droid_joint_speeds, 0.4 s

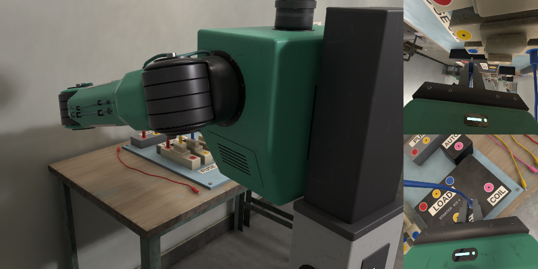R joints 77 79 -99 127 -141 69 -93, 515 -435 94, 51 -24 -83, -44 -90 -1, 10. L joints 74 8 -94 78 115 -41 -52, 547 -216 90, -19 -75 -63, 97 -25 0, 11. Torso joints 610. Base. Camera -450 589 558, 75 -56 -34, -59 -80 2

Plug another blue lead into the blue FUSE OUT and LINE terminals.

[-0.06, -0.03, -0.03, -0.04, -0.08, -0.05, 0.05, 1.00, -0.03, -0.01, -0.04, -0.04, 0.03, 0.03, -0.07, 1.00, 0.000, 0.000, 0.000, 0.000]
